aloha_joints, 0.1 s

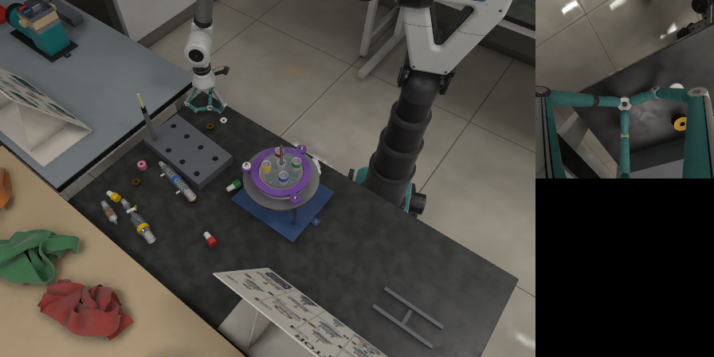R joints 61 104 -145 84 -26 14 92, 19 -688 -22, 0 0 -100, 98 21 0, 17, tips 0 -14 164, 13 8 167, -13 7 167. Torso joints 445. Base. Camera 988 -135 1130, -53 -19 -82, -30 95 -2
[1.061, 1.820, -2.528, 1.461, -0.454, 0.251, 1.600, 0.09, 0.000, -0.014, 0.164, 0.013, 0.008, 0.167, -0.013, 0.007, 0.167, 0.445, 0.000, 0.000, 0.000]

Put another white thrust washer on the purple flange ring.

[1.041, 1.829, -2.503, 1.468, -0.467, 0.256, 1.608, 0.01, 0.000, -0.009, 0.162, 0.003, 0.002, 0.161, -0.003, 0.002, 0.161, 0.445, 0.000, 0.000, 0.000]
